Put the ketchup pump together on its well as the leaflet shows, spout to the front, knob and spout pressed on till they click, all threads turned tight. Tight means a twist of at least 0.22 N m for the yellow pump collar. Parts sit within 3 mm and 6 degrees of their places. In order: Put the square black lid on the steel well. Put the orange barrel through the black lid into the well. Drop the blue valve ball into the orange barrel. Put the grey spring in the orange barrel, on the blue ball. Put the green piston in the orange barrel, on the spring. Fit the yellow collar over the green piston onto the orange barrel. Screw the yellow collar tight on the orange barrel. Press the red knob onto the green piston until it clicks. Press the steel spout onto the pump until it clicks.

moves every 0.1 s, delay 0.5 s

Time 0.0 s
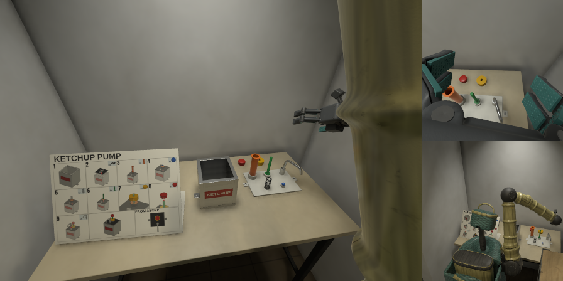C530 R593562391480554582596529504112e521463290

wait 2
R499500501500501501500
R497501503501501503500
R495501505501502505500
R493501507501503507500
R491501509502504509500
R490502510502504511500
R488503512502505513500
R487502514502506515500
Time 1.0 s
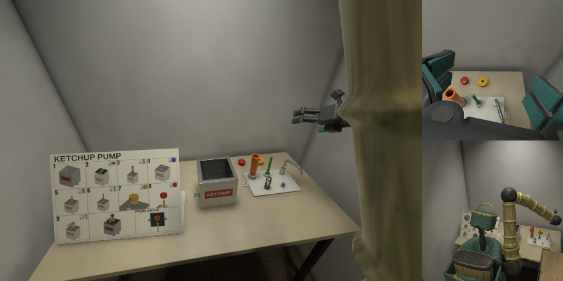C530 R593562392480553582595532503112e522463290

R485502515502507517500
R484501515502508519500
R482502515502508521500
R481501516503508522500e516498502
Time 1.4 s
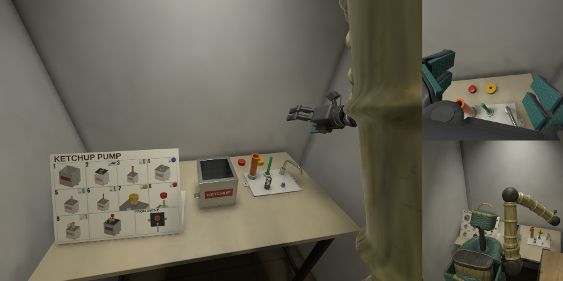C530 R589563396477548585589546498112e524462291

R481501517502509524500
R480501516501509527500
R479501515501509529500
R478500515501510530500
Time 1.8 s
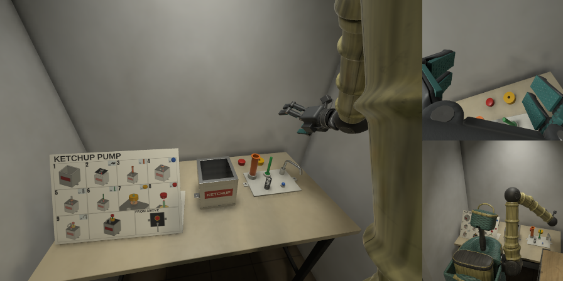C530 R582564403476539589573568490112e527462292

R478500514501510532500
R478500512501510534500e518500504
R478500511500510535500e517500504
R477500510499510536500e518500503
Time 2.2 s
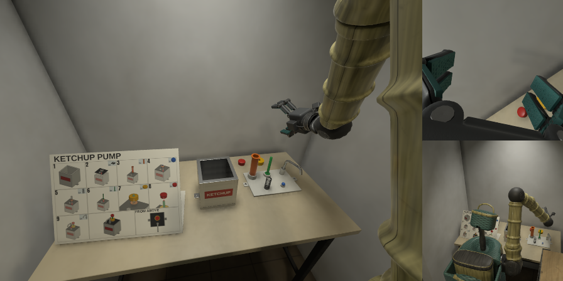C530 R573565411476527593539591485112e534461293

R478500508499510538500e520500502
R479501506499510538500e520501502
R479501506498511539500e521501503
R478501506498511539500e521502504
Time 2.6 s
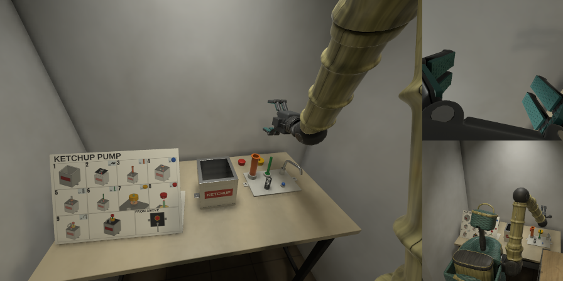C530 R564565417481514597488598484112e542461295

R479502506498510539500e521503506
R480504506497510540500e520504507
R479504505497511540500e520504507
R478504502496512540500e521505506
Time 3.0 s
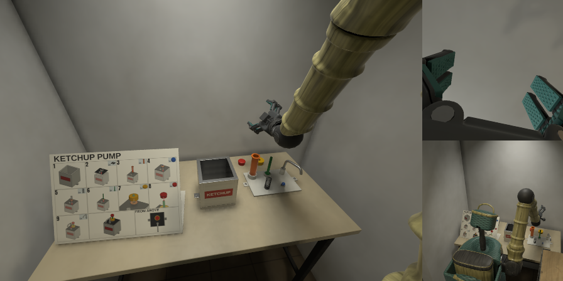C530 R554565421491507599434574489112e551461296

R477504500496512540500e521506506
R476504498496512540500e521506506
R474505495495512539500e521506506
R473504492495512539500e521506505
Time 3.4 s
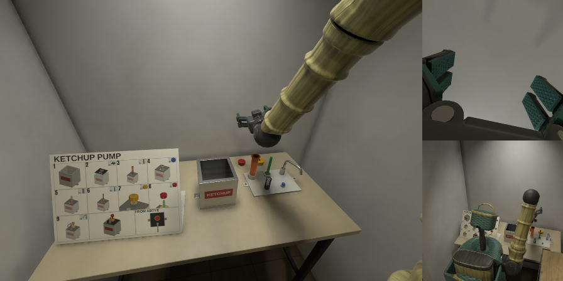C530 R545567423504509600402521502112e559463298

R472503490495512539500e520506504
R471503488494512538500
R471502486493513537500
R470499484492513536500
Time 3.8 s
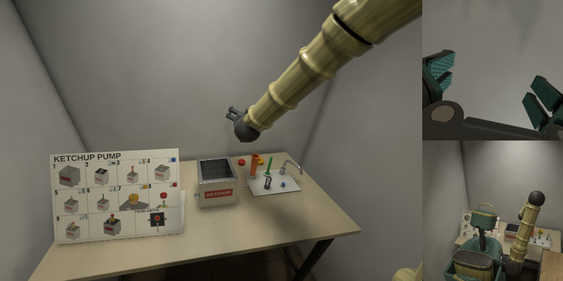C530 R535569423515521597410462522112e568465301

R469497483492512534500
R468496481491512533500
R469494480491512532500
R470492479490512530500
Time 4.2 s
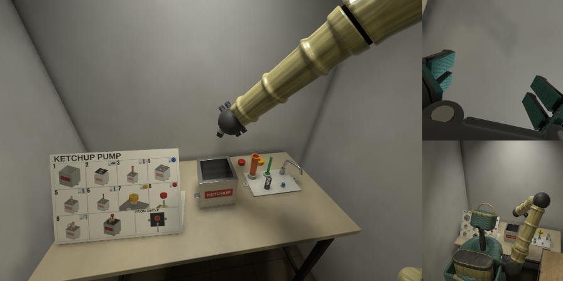C530 R522570419516538591453422541112e577468303

R470490478490511528500
R471489477490511526500e517508502
R473488477489510524500e517508503
R475487478489509523500e516507502
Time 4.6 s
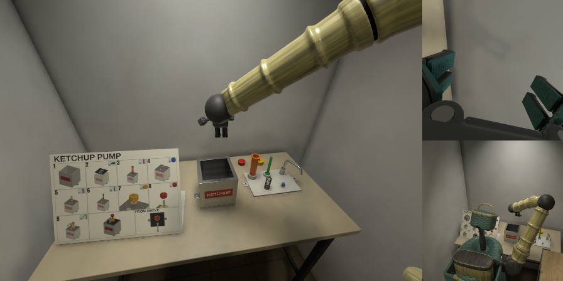C530 R509569411509556583507417555112e585471305

R476485478490509521500e514506501
R478485479490508519500
R481485480491507517500
R484486482491507515500
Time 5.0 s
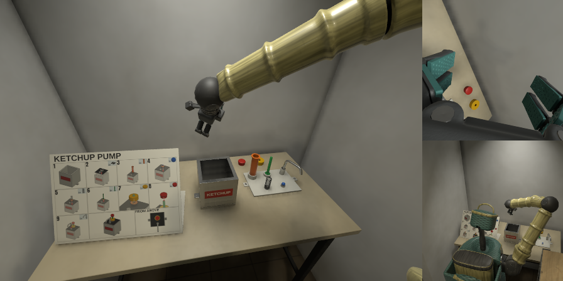C530 R496564401497569573549438561112e591473305

R485487483492506513500
R486488485493504511500
R489488486493504510500
R491490488494503508500e508505503
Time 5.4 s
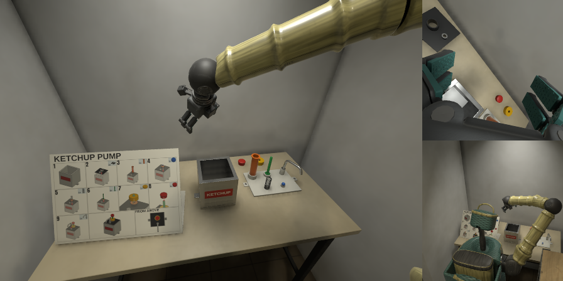C530 R485558391484576563573467560112e597476305

R493492491496502506500e506505503
R495495494497502505500
R496496496498501503500
R498498498499500501500
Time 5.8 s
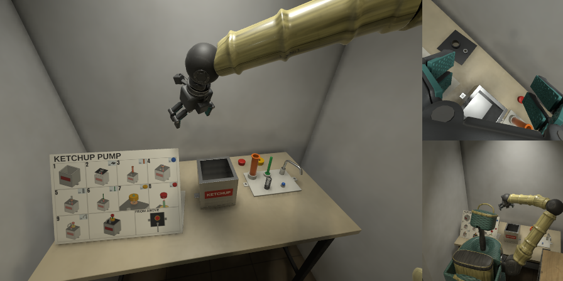C530 R479552384474579556583488555112e600477305

hold
hold
hold
hold
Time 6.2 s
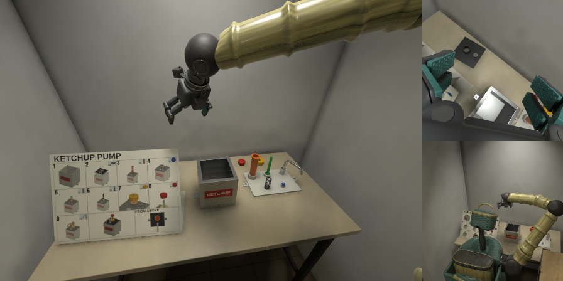C530 R476549380469580552585499552112e603479305

hold
Re499496501
Re499492502
Re498489503
Re498488503
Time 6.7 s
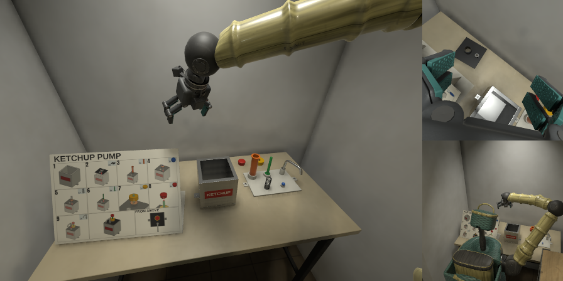C530 R476549380469580552585500552112e603479305

R500501500e497486504
Re497484504
R499501499e496482505
Re496481505
Re496481505
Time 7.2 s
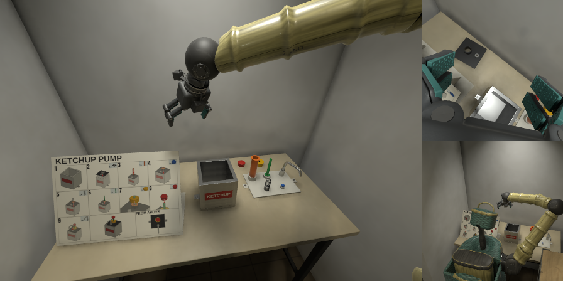C530 R476552380469580552585500552112e603479306

Re496481505
Re495481506
R500500500e495481506
Re495482506
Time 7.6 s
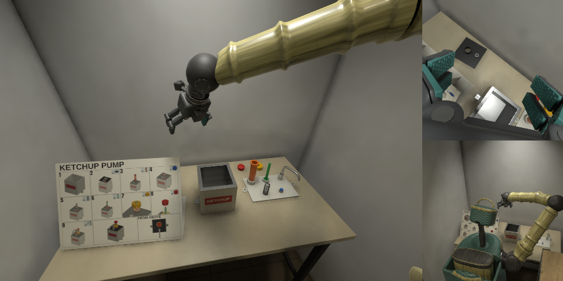C530 R476559380469580552585500552112e601480308

Re495484505
Re495486505
Re496488505
R500499500e497490504
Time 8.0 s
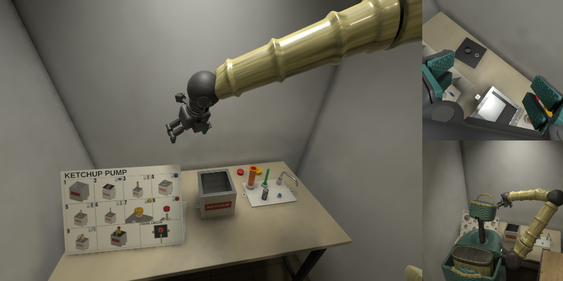C530 R476568380469580552585500552112e599480310

Re498493502
hold
hold
hold
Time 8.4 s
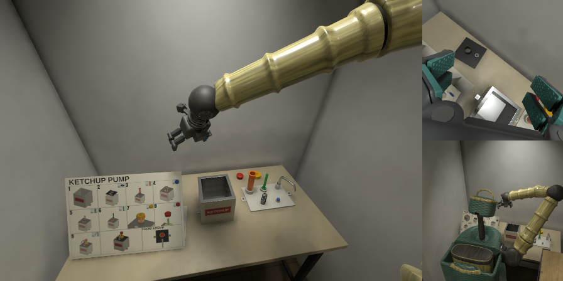C530 R476576380469580551585500552112e597481313

hold
hold
R485505506500497500460
R470513513500494500460
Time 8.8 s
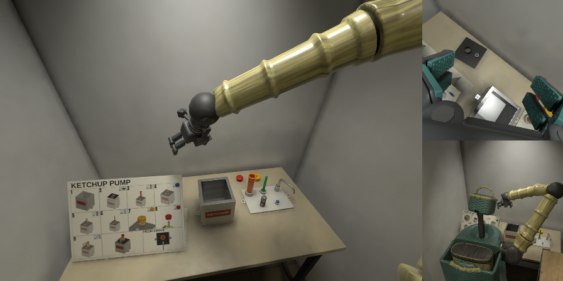C530 R476580380469580551585500552112e596481314

R460521518499491500460
R458524519499489500460
R459526518500487500480
R460528517500486500500
R461532517500485500500
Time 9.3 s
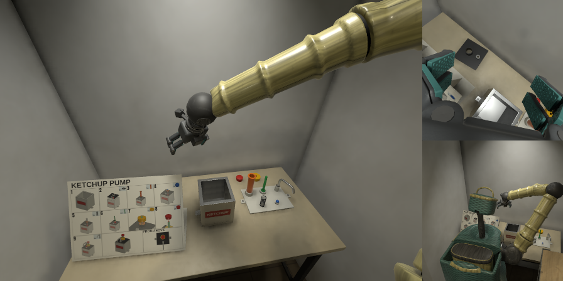C530 R472581382467580551584500555108e594482316

R463535516500484500500
R466537514500484500500
R469540513500484500500
R471543512500484500500
